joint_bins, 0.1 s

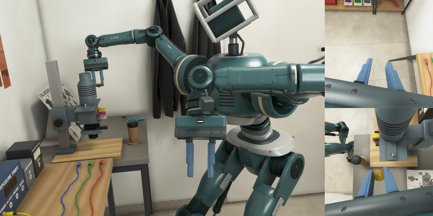R joints 2 124 -21 71 -27 91 80, 348 -558 292, 14 42 -90, 95 -31 0, 22. L joints 124 59 -114 108 -102 90 -90, 496 354 239, 36 35 -87, 70 -71 0, 32. Torso joints 262. Base. Camera 884 834 562, -51 -81 -27, -83 55 -7

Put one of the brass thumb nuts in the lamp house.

122 128 133 131 134 117 141 33 128 128 128 128 128 128 128 74 128 128 128 128
